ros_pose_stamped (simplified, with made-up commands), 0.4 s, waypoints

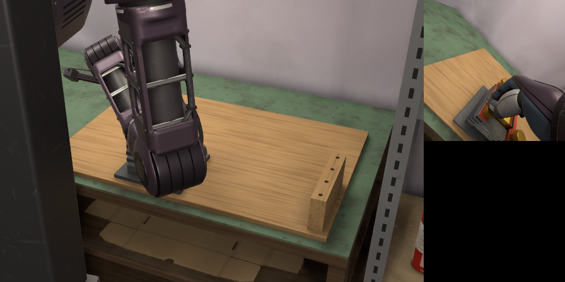R 353 -26 135, 1 2 -100, 100 -8 1, 0, tips 23 42 99, 18 46 105, 9 50 105, -8 36 47, -18 35 43. Base. Camera -607 -414 700, 84 19 -51, 23 -97 1
pose: {position: {x: 0.3527, y: -0.0258, z: 0.1349}, orientation: {x: -0.734, y: -0.679, z: -0.008, w: 0.004}}
gripper: {position: 0.0000}
thumb: {thumb_x: 0.0232, thumb_y: 0.0423, thumb_z: 0.0990}
index: {index_x: 0.0183, index_y: 0.0457, index_z: 0.1053}
middle: {middle_x: 0.0088, middle_y: 0.0495, middle_z: 0.1049}
ring: {ring_x: -0.0084, ring_y: 0.0362, ring_z: 0.0471}
little: {little_x: -0.0183, little_y: 0.0349, little_z: 0.0428}
base: {forward: 0.0000, left: 0.0000, turn_left: 0.000}

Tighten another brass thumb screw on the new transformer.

pose: {position: {x: 0.3469, y: -0.0282, z: 0.1325}, orientation: {x: -0.752, y: -0.659, z: -0.002, w: 0.002}}
thumb: {thumb_x: 0.0178, thumb_y: 0.0613, thumb_z: 0.0872}
index: {index_x: 0.0149, index_y: 0.0247, index_z: 0.0957}
middle: {middle_x: 0.0037, middle_y: 0.0311, middle_z: 0.0957}
ring: {ring_x: -0.0085, ring_y: 0.0364, ring_z: 0.0470}
little: {little_x: -0.0180, little_y: 0.0349, little_z: 0.0428}
base: {forward: 0.0000, left: 0.0001, turn_left: 0.000}
